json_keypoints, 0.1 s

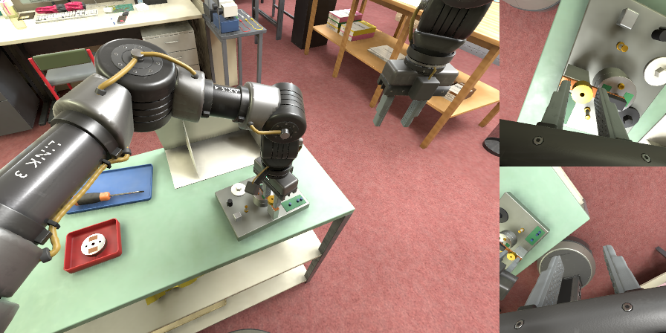R 556 -290 322, 0 0 -100, 0 -100 0, 50. L 493 -45 102, 0 0 -100, 79 62 0, 31. Base. Camera 128 2 650, 66 2 -76, 3 -100 0
{"right": {"points": [555.7, -290.1, 441.7, 555.7, -255.1, 321.7, 555.5, -324.9, 321.7]}, "left": {"points": [492.5, -44.9, 222.1, 512.8, -29.3, 102.2, 472.9, -60.7, 102.1]}, "base": [0.0, 0.0, 0.000]}

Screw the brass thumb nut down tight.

{"right": {"points": [556.0, -290.0, 441.6, 556.0, -255.1, 321.6, 555.8, -324.8, 321.5]}, "left": {"points": [492.6, -44.2, 219.4, 500.6, -38.0, 99.4, 484.9, -50.4, 99.4]}}
